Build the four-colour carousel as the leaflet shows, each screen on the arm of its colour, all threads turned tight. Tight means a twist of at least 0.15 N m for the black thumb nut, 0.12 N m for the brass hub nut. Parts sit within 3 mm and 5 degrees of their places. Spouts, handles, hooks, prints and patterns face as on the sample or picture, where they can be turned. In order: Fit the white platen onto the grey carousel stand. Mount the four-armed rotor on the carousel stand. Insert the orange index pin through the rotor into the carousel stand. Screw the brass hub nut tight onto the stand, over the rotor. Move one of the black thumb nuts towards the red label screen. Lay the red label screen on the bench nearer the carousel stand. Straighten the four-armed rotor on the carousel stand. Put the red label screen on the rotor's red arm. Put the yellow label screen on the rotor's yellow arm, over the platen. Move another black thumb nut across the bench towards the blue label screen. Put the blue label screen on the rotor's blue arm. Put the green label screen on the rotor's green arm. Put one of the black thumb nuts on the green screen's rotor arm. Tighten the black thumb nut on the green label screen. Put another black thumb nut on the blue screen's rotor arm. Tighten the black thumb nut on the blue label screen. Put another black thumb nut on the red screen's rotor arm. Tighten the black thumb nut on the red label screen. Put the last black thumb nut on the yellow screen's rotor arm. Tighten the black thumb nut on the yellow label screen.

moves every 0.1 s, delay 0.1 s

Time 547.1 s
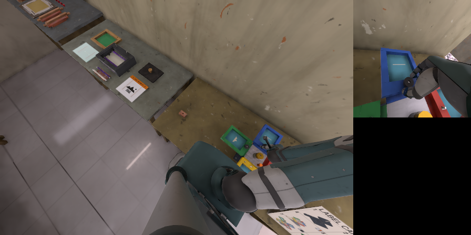C568 R645696277498597522599500511022t515521624i515573625m506544573e613557257

R499500503489485498500
R499500503490485497500
R500500502490485497500
R500499502490485496500
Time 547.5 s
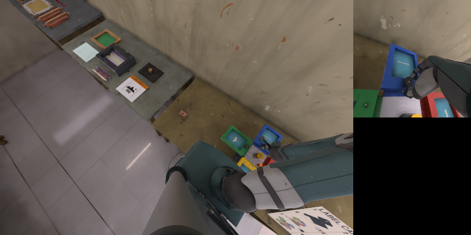C568 R644696278498600506594500533022t515521624i515573625m506543574e611556258

R499500502491485495500
R498500502491484495500
R498500502491484495500
R498500502491485494500
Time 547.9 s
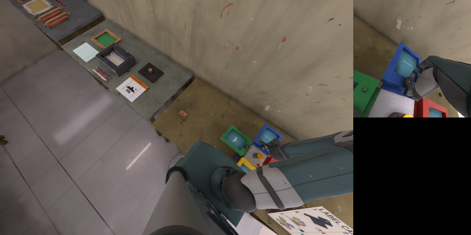C568 R644696278505600492584500554022t515521624i515573625m506543574e610556259

R498500502492485493500
R498500502492485492500
R498501501492485492500
R497501501492486491500
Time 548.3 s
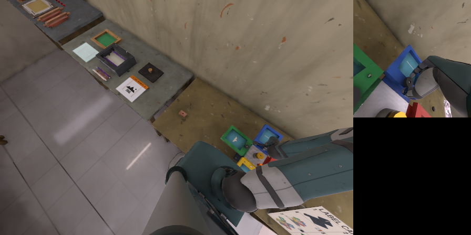C568 R644696278519597482570500572022t515521624i515573625m506543574e610556261

R497501501493487491500
R498501501494489491500
R499501500495491493500
R499501500496494495500
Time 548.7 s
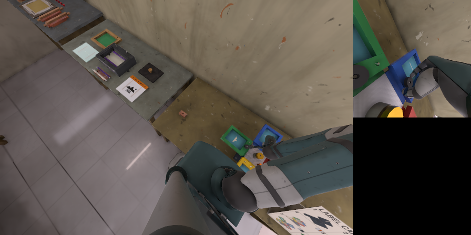C568 R644696278535591478554500584022t515521624i515573625m506543574e611558263

R499500500498496497500
R499500500
hold
hold
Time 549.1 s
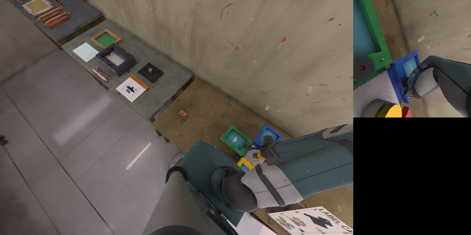C568 R644696278541588477549500587022t515521624i515573625m506543574e611559264

Rt500505500i500495500
hold
Rt500505500
Rt500505500i500495500
